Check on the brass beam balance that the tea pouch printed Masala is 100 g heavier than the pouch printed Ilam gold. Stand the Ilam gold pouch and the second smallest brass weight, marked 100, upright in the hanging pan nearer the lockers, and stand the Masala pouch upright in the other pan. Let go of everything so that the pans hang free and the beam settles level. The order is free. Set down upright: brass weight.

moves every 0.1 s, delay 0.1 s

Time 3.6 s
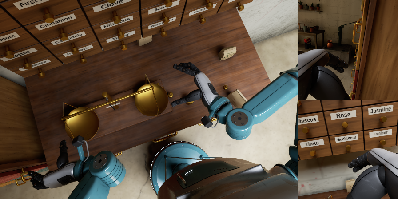C579 R525673292423563514508488599096t515488623i521606624m504606625e622651296 L431668235440568543566511575096t515512623i521394624m504394625e448621172

hold
R500503503497502501500
R500508508493506503500
R501513513488511505500
R501518518483515507500
R501521521480519509500
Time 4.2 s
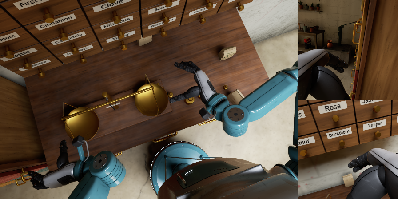C579 R525677296421560514519502598096t515488623i521606624m504606625e622654297 L431668235440568543566510575096t515512623i521394624m504394625e448621172

R500523521478520510500
R500523519478521510500
R500522518478521509500
R500521517478521509500
R500520515478522509500
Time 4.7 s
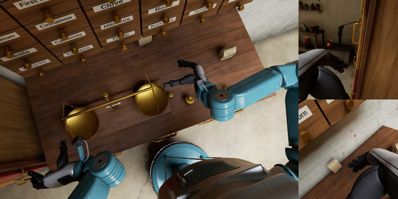C579 R525688307418553522549544575096t515488623i521606624m504606625e618665298 L431668235440568543566510575096t515512623i521394624m504394625e448621172

R499519513478522510500
R498519512479522510500
R498518511479522510500
R498518510480522511500
R498518509480522511500
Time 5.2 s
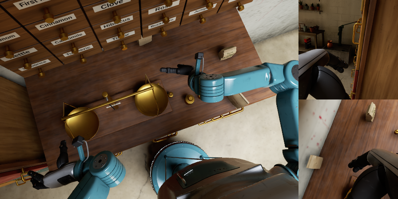C579 R525698314420550534559576527096t515488623i521606624m504606625e614674298 L431668235440568543566510575096t515512623i521394624m504394625e448621172

R498517509480523512500
R497516508481523512500
R497516508482522513500
R496516509482522514500
R497516509482522514500
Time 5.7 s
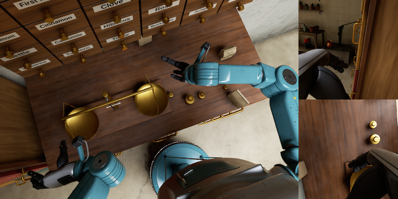C579 R523707319427547549540588475096t515488623i521606624m504606625e612684297 L431668235440568543566510575096t515512623i521394624m504394625e448621172

R496516509483522515500
R496515510483523516500
R496514511483523517500
R495513512484522517500
R494513513485522517500
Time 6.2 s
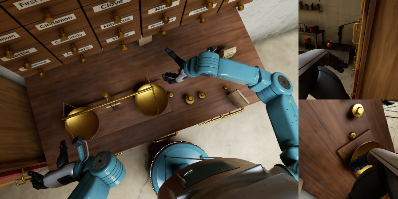C579 R521715325437546563496579439096t515488623i521606624m504606625e614695294 L431668235440568543566510575096t515512623i521394624m504394625e448621172

R493512513485521518500
R493510514485521518500
R493508516486521518500
R492507518487520518500
R492506518487519517500
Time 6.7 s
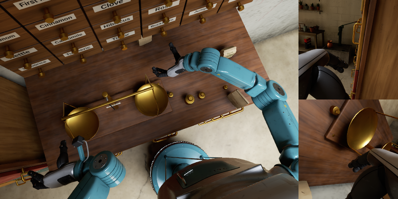C579 R518721333450546573447550431096t515488623i521606624m504606625e614705290 L431668235440568543566510575096t515512623i521394624m504394625e448621172

R492504518488517515500
R492501518490515514500
R493501517491514513500
R493501516492513511500
R493500514492511510500
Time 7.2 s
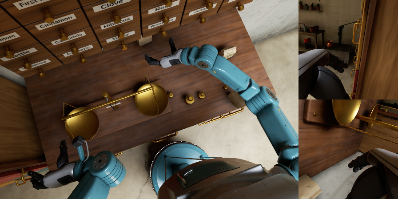C579 R514723343459550576419519444096t515488623i521606624m504606625e610711286 L431668235440568543566510575096t515512623i521394624m504394625e448621172

R494499513494510509500
R495499512495508507500
R495499510495507506500
R497499507496505505500
R499500503
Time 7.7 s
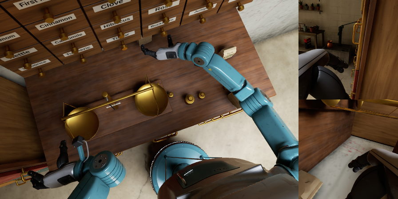C579 R511722349464553576410501457096t515488623i521606624m504606625e605713285 L431668235440568543566510575096t515512623i521394624m504394625e448621172

R500500501
hold
hold
Re506494505
Re513486511
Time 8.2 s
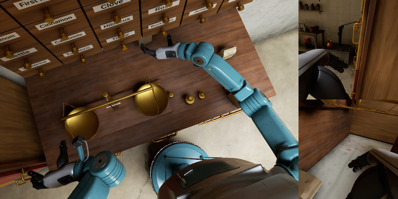C579 R511723350464553576410500457096t515488623i521606624m504606625e604713284 L431668235440568543566510575096t515512623i521394624m504394625e448621172

Re516481514
R500500500500500500500e515479514
Re513477514
R500500500500500500500e511475513
Re509474511
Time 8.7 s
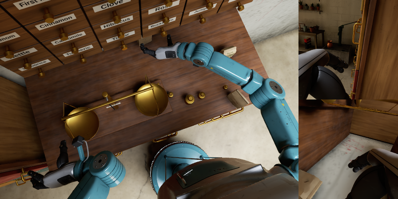C579 R511722350464553577409500458096t515488623i521606624m504606625e611703291 L431668235440568543566510575096t515512623i521394624m504394625e448621172

Re507474510
Re505474509
Re503474508
Re501473507
Re499472506
